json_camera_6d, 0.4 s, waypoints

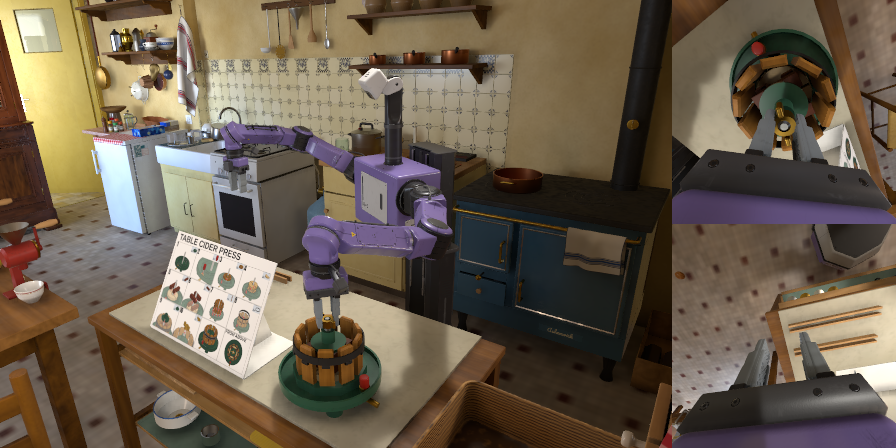R -374 -137 1852, 3 94 35, 76 20 -62, 44. L -20 222 1117, 4 93 35, -98 11 -19, 27. Base. Camera 794, -4 -94 -35
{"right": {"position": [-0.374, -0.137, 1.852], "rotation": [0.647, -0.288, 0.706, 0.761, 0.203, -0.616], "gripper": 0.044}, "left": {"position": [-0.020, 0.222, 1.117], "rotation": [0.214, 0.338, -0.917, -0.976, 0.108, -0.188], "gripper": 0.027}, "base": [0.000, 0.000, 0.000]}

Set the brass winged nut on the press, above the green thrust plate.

{"right": {"position": [-0.373, -0.137, 1.852], "rotation": [0.647, -0.289, 0.705, 0.761, 0.203, -0.615], "gripper": 0.044}, "left": {"position": [-0.019, 0.224, 1.116], "rotation": [-0.766, 0.256, -0.589, -0.641, -0.249, 0.726], "gripper": 0.000}, "base": [0.000, 0.000, 0.000]}
